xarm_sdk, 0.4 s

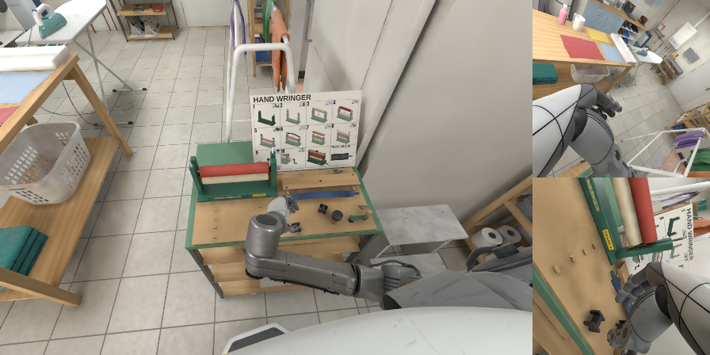R 448 -206 78, -6 -60 -80, 99 -11 1, 42, tips 14 22 134, 25 80 135, 7 79 135, -11 80 131. L 590 240 644, 61 -69 -39, -58 -72 37, 104, tips 9 10 133, 25 -112 135, 6 -113 135, -11 -113 131. Base. Head -17 52. Camera 126 -20 755, 59 -18 -79, -29 -96 0
right.set_servo_cartesian([447.5, -205.9, 78.2, 179.3, 36.9, 83.1])
right.set_gripper_position(341)
right.move_thumb(13.9, 21.7, 133.8)
right.move_index(24.6, 79.7, 135.0)
right.move_middle(6.6, 79.4, 135.2)
right.move_ring(-11.1, 80.0, 131.1)
left.set_servo_cartesian([590.4, 239.5, 643.7, 136.5, -57.4, -0.3])
left.set_gripper_position(850)
left.move_thumb(8.8, 9.9, 133.1)
left.move_index(24.9, -112.5, 134.8)
left.move_middle(6.5, -112.5, 135.3)
left.move_ring(-11.4, -113.3, 131.3)
base.move(0.0, 0.0, 0.0)
head.move(-17.1, 51.7)

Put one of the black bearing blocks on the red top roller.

right.set_servo_cartesian([444.3, -208.3, 71.9, 180.0, 38.5, 83.2])
right.set_gripper_position(342)
right.move_thumb(14.2, 21.4, 133.9)
right.move_index(24.4, 79.6, 134.7)
left.set_servo_cartesian([590.9, 239.3, 643.4, 136.7, -57.4, -0.4])
